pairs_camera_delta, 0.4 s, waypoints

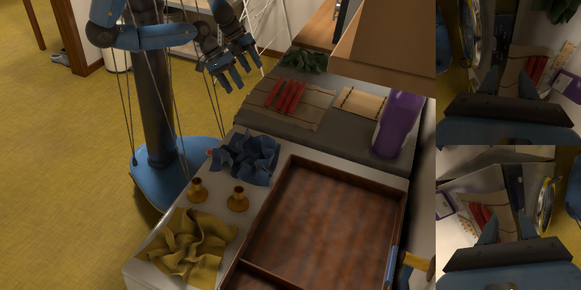R 60 -208 1296, 52 78 34, -72 19 67, 43. L 138 -304 1405, 52 78 34, 72 -19 -67, 44. Base. Camera 1610, 0 -74 -67

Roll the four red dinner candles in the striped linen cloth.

R: position x=+30 y=+11 z=+27 rotation rx=-5.7 ry=+7.5 rz=-8.3 grip=+1 | L: position x=+8 y=+34 z=-1 rotation rx=-5.8 ry=+7.9 rz=-8.2 | base forward=+0 left=+0 turn_left=+0.0
